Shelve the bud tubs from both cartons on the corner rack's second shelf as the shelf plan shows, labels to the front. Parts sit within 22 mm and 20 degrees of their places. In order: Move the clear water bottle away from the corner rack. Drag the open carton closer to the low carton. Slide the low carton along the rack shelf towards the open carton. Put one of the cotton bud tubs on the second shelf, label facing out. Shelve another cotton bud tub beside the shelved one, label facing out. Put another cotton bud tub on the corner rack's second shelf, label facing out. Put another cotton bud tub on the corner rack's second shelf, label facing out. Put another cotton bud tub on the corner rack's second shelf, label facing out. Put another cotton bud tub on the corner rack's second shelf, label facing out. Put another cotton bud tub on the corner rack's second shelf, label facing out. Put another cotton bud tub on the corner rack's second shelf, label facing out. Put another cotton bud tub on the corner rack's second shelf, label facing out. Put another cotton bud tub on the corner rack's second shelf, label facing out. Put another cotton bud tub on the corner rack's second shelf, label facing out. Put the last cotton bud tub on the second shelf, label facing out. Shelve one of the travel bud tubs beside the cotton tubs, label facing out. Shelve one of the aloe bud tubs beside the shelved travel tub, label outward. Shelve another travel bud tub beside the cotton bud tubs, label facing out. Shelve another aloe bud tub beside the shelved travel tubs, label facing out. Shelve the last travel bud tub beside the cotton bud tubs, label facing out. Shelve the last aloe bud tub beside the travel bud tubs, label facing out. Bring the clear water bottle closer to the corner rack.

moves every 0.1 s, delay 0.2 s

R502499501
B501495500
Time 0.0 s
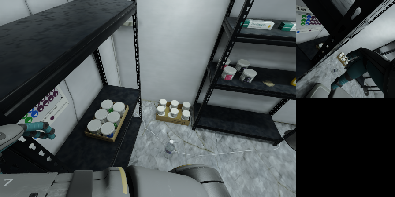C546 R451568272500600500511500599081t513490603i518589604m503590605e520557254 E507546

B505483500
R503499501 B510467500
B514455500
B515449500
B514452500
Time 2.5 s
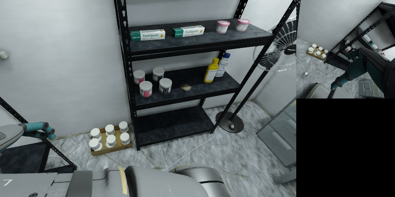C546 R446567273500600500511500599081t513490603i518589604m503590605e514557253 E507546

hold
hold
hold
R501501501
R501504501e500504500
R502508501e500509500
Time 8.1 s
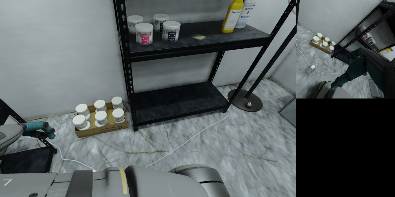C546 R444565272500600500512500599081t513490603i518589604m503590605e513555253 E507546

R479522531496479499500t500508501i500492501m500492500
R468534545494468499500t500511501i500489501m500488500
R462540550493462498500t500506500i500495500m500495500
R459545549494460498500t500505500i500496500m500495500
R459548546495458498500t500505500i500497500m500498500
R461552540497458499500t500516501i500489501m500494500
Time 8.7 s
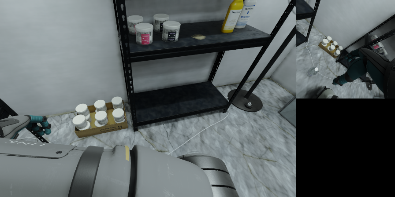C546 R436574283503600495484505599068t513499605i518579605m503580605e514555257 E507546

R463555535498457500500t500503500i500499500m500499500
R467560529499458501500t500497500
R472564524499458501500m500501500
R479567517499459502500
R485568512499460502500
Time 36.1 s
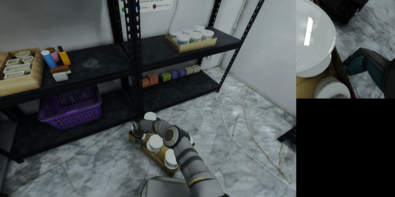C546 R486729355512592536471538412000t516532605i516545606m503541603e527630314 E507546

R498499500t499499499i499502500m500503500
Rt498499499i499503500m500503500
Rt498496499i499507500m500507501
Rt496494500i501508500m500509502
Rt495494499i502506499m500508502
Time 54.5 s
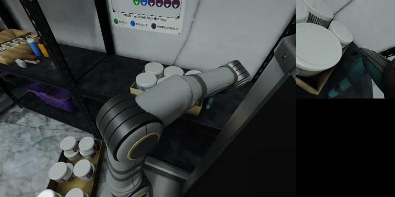C545 R561603354499600500540500592081t513476596i518602596m503603597e489549284 E431545

R475500509
R472500511
R469500512501500502500
R465500514501499503500t500501500i502499501
R462500515502499504500
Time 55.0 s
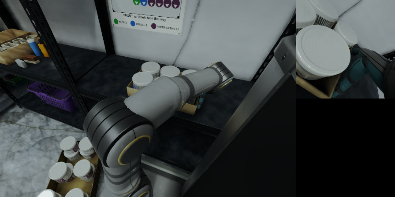C545 R552605357500600500541500591081t512476596i516603596m503603597e485548282 E431545

R460500516502499504500t501501500i503499501
R460499515502499504500t502500500i503499500
R460500516501499504500i503499500
R460499515501499504500e488501496
R460500516502500504500i503500500
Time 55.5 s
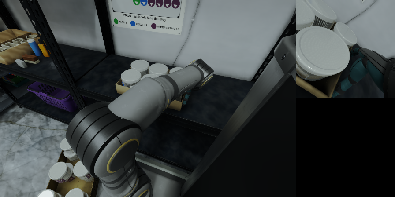C545 R538605363495600503540500592081t512477596i517602596m503603597e481548279 E431545

R460499515502500504500
R460500515502500504500
R460499515502499504500i502501500
R460499515502499504500
R460499516502499504500i501501500
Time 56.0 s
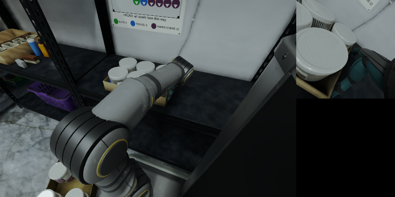C545 R522605369490599505540500592081t513476595i519602596m503603597e476549277 E431545

R460500516502499505500
R460500515502500505500
R460500515502500504500
R460499515502500504500
R460499515502499504500i501500500e495500502
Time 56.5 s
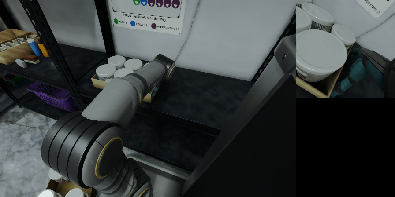C545 R507605375484598507540500592081t513476595i518602596m503603597e475549275 E431545

R460499516502499504500
R460500516502499504500
R461500516502500504500
R461500515502500505500
R463500514502500504500
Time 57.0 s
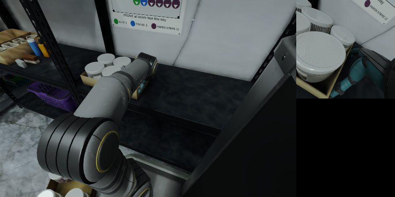C545 R491605380478597509540500592081t513476595i518602596m503603597e473549276 E431545

R468498512502499504500i501500499
R486492506
R504482499500499500500
R514467495498500496500
R515453494497500492500
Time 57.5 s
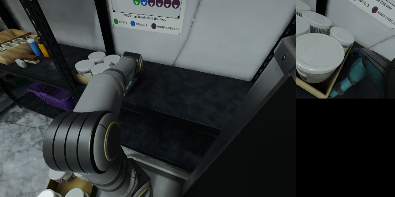C545 R479605385474596511539500592081t513476595i517602596m503603597e474549278 E431545

R512442495496500489500t499500500i500500501
R511439496495500488500i499500501e500500506
R509444497495500489500
R507453497496500491500
R504469498497500494500
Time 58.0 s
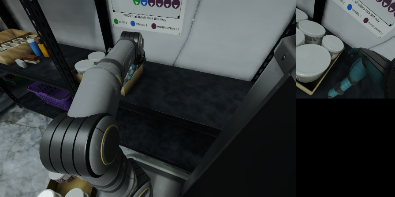C545 R483589384481598508539500592081t513476595i519602596m503603597e473549277 E431545

hold
R501494500
hold
hold
hold
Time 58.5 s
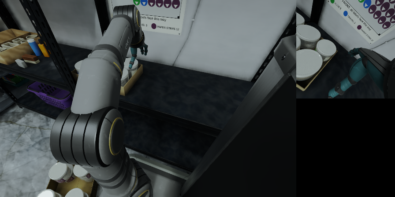C545 R485575382491599504539500592081t513476595i518602596m503603597e475549280 E431545

hold
hold
R499500501
hold
hold
R499500501
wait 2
R481501494500495498500
R461503487501488496500
R439505480501481494500
R427507475502476494500
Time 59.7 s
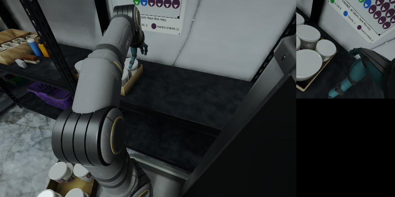C545 R485575383491600504538500592081t513476595i518602596m503603597e475549280 E431545

R422511473503472496500e481508468
R420516472503469498500
R421523472503467501500
R423529473503465503500
R427536475502464505500
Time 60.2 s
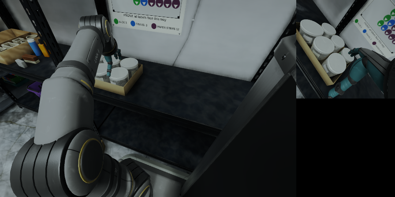C545 R458578373496600505508495600081t513476595i518602596m503603597e467551269 E431545

R430543477501463506500
R434551481499463506500
R438558484498465506500
R444564488497467506500
R448569491497470505500
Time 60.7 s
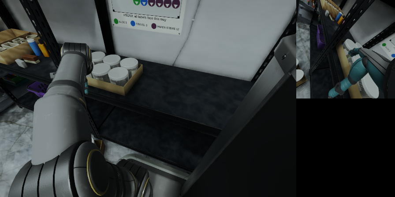C545 R429592363489599504460492591081t513476595i518602596m503603597e472551265 E431545

R452573494497473503500
R455576497497476501500
R458578499498480499500e504512580
R460580501499483498500e498520581
R462580502501486497500
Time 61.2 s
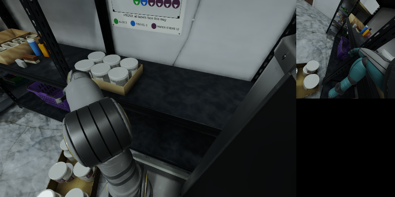C545 R409618359484599495427492568081t512476595i518602596m503603597e478549285 E431545

R462580502502488497500
R462581502502491496500
R462581502503494495500
R461581501504496494500
R459580500505498494500
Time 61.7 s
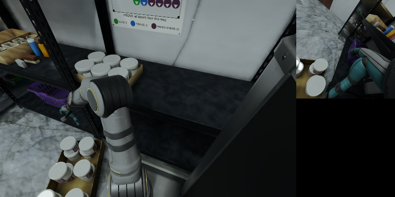C545 R394649359490599492415495553081t512476595i518602596m503603597e473559313 E431545

R456577497505500494500
R454573494505501495500
R456563493505502496500
R462551493
R474533495
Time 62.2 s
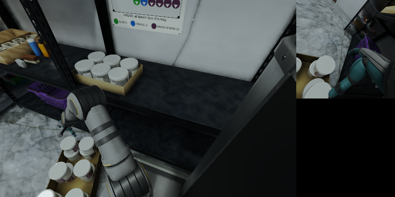C545 R378680359498600496413500550081t512476595i518602596m503603597e450577322 E431545

hold
R495507499501501500500
hold
hold
R500500501
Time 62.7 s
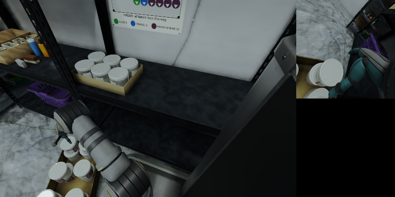C545 R368693357500600500414500551081t512476595i518602596m503603597e437589319 E431545

hold
R500507500
R501521500
R501534499
R501540500
R500538499
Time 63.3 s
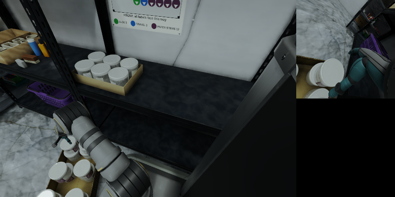C545 R368695357500600500414500551081t512476595i518602596m503603597e437590319 E431545

R500531499
R500523500t500505503i500494504m500494504
R500513500
Ri500494504m500494504
R500502500i500494503m500494503
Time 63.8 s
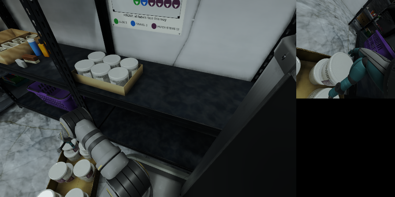C545 R368709357500600500414500551081t512477596i518601597m503602598e435601322 E431545

Rt500501501i500494504m500494503
Rt500502501i500499500m500495503
Rt500503501m500495502
Rt500503502m500495501
Rt500504502m500495500
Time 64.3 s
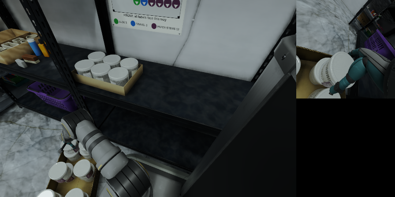C545 R368711357500600500414500551081t512482599i518593602m503592604e435603322 E431545

Rt500501501i500501499m500495500
Rm500499501
Rt500506502i500497501m500497501
Rt500513504i500493503m500494501
Rt500516504i500491504m500492501
R500499500m500491501
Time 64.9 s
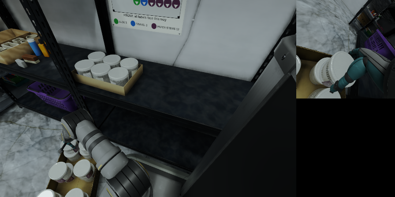C545 R368711357500600500414500551081t512485601i518594601m503588605e435603322 E431545

R500495500t500514503i500493502m500490500
R500489500
R500478500i499492502
R500466501
R500454500
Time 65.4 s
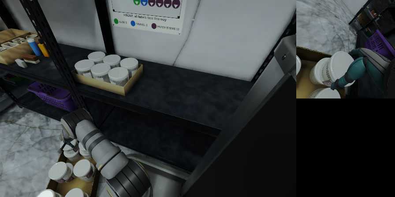C545 R368710357500600500414500551081t513489602i518591602m503588605e435602322 E431545

R500446500
R500446500
R500452500
R500467500t499511502m502489501
hold
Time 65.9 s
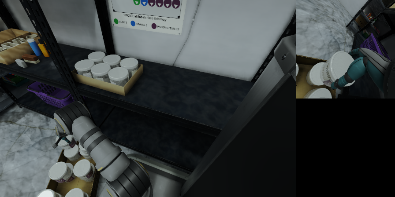C545 R368693357500600500414500551081t513490603i518591602m503588605e437588318 E431545

hold
hold
hold
Rt497509502m501487501
hold
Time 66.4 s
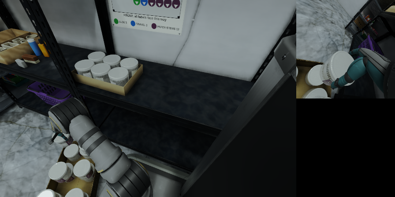C545 R368685357500600500414500551081t513491603i518592601m503589605e438583315 E431545

hold
R501499500
hold
hold
hold
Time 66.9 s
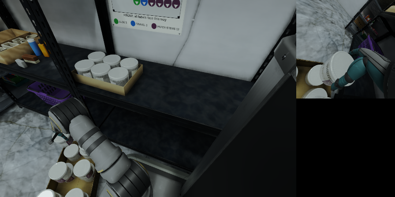C545 R368685357500600500414500551081t511488602i518591602m503589605e438583315 E431545

R510481500499500500500
R520461500498500500500
R531440500497501500500t500512502
R537429499497502500500
R541422499497503500500
R543419498497504499500
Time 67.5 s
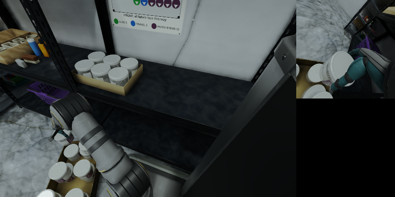C545 R373676357500600499414500552081t511489602i518591602m503588605e444575315 E431545

R544418498497505499500
R544419499497506498500t498508501i499490503
R545419500497507498500
R547420500497508498500
R550421500497510498500
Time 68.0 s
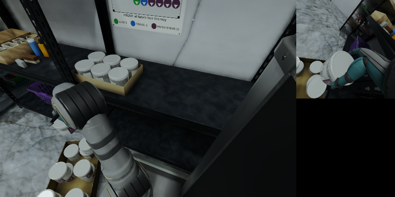C545 R389645356500600495417502556081t513491603i518593601m503590605e462556302 E431545

R552423500497511498500
R555425501498513498500
R558428502498515498500
R562431503498516498500
R565434503498518497500
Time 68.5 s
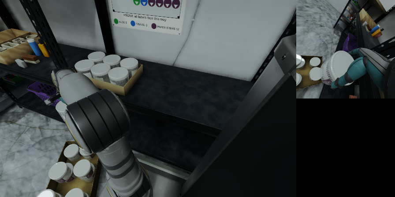C545 R408615356501600492425506566081t513491603i518593601m503590605e477549286 E431545

R569438504498519497500
R573443504499521497500
R577448504499523498500
R580453504499524498500
R583460505499526498500
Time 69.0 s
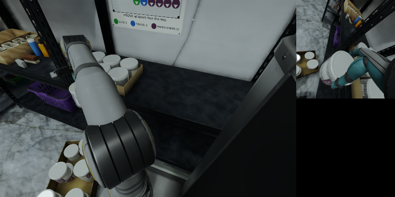C545 R433589357501599490443509582081t513491603i518593601m503590605e488549274 E431545

R586466505499527498500
R588473504499528498500i499489504m501485501
R590478504499529498500
R591484503500530498500
R592490502500530498500
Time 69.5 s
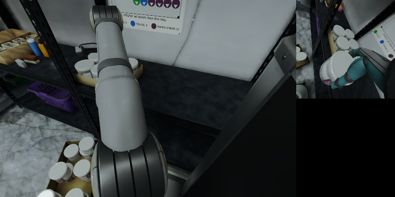C545 R462575359500599489470510595081t513491603i518593601m503590605e491550268 E431545

R592496501501531498500
R592500500501531498500
R592505499501531498500
R592508497501531498500
R592512495501532498500
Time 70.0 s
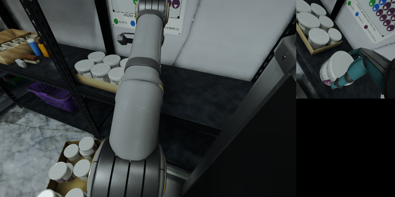C545 R501570360496599490514511598081t513491603i518593602m503589605e491550267 E431545

R591515492501532497500
R590517490502532497500
R589519487502532496500
R588520483502532496500
R587521478502532496500
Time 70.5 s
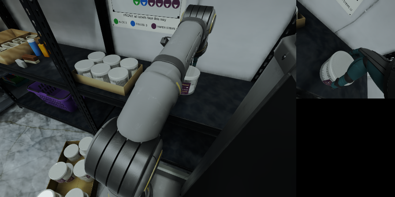C545 R536575358494600493553509584081t513491603i518593602m503589605e489549273 E431545

R585521472503532495500
R580522469503530495500
R564527472502525495500
R545533479501518496500i499487503m502486501
R525534488
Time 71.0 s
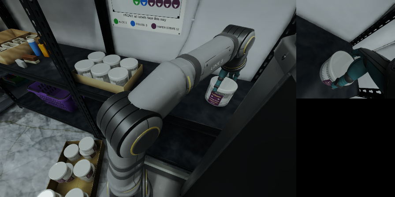C545 R570583350497600499584503555081t513491603i518593602m503589605e490549287 E431545

R512529494
R504519498
hold
hold
hold
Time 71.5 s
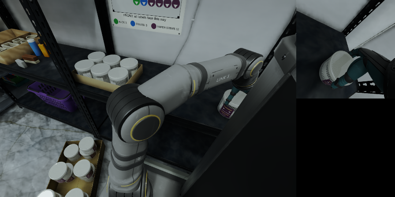C545 R582595345500600500591500541081t513491603i518592602m504589605e491550292 E431545

hold
Rt499504501i499495502m500493501
R499499500t501500500i500500501m500499500
Rt500499500i500501500m500501500
Rt500499500i500500499m500502499
Rt499499500i500500499m500502499
Rt500499500i500502498m500503498
Rt500493496i500511492m500508494
R500498500t501489493i499512492m500510493
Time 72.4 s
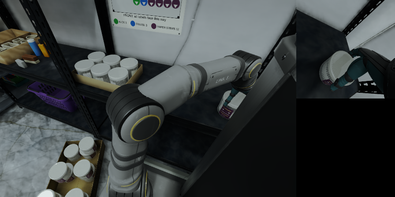C545 R582596345500600500591500541081t513486602i518594600m504592604e491550292 E431545

R500489500t499492495i499508495m500506497
R500478500t500498498m500501500
R499468500t500500499i500501500m500501500
R499462501t500498498m500502498
R499461501i500499501
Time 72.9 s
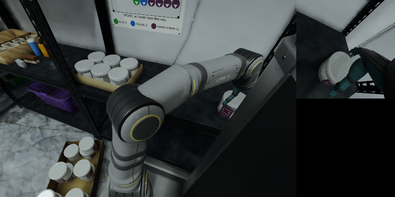C545 R582593345500600500591500541081t513477597i518606593m503601599e491550292 E431545

R499465501t500499499i500497502
R499476500i500496503
R499487500
hold
hold
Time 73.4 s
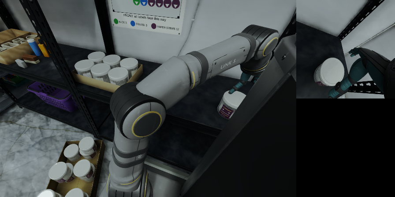C545 R582580345500600500591500541081t513476595i518604595m503603597e492551295 E431545

hold
hold
R498499501 B499500500
R496499502 B497500500
R494499503 B495500500
R492500503 B493500500
